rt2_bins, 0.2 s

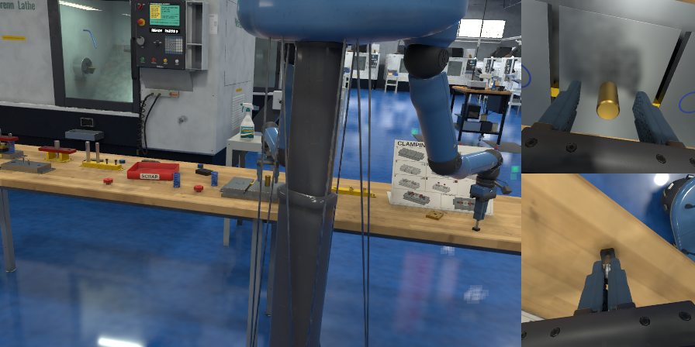R 579 -319 59, 0 0 -100, -96 27 0, 8. L 287 491 69, 0 -1 -100, -49 87 -1, 68. Base. Camera -1120 -674 600, 73 63 -27, 66 -75 5

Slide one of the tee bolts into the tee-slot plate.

0 122 129 142 128 128 116 255 129 128 143 128 128 128 66 128 128 128
